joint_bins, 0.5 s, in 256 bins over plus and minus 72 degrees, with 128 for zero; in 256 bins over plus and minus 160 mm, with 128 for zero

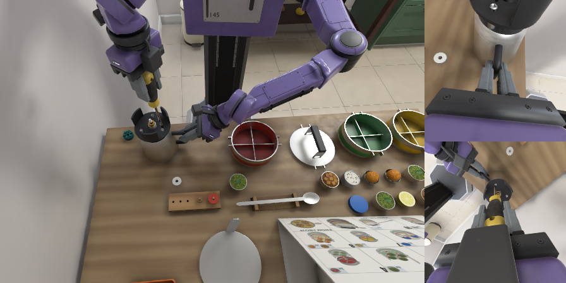R joints 155 1 9 79 23 -92 -24, 548 -197 294, 0 0 -100, 87 -49 0, 33. L joints 82 18 84 83 99 40 -45, 526 -142 61, 6 -76 -64, -100 -9 0, 14. Torso joints 703. Base. Camera 896 -50 674, -50 -1 -87, -3 100 1

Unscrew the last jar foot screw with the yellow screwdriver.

128 126 126 128 131 128 140 0 128 128 128 128 128 128 128 0 128 128 128 128
